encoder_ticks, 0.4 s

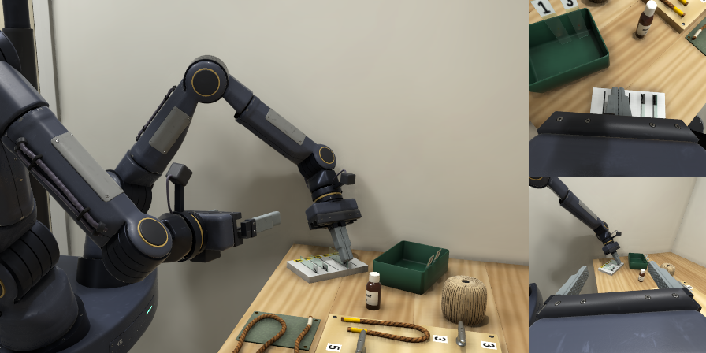R joints 12 11 -10 121 77 74 36, 426 -136 214, 39 92 -7, 92 -38 13, 110. L joints -20 40 -42 91 54 50 79, 580 192 41, 35 -47 -81, -80 -60 0, 0. Torso joints 475. Camera 622 -970 472, -18 96 -22, 98 19 0
2180,2167,1940,3424,2921,2886,2452,110,1821,2508,1569,3079,2664,2618,2944,0,475

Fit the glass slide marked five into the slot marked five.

2180,2167,1940,3424,2920,2886,2452,110,1798,2482,1561,3098,2649,2615,2954,0,475
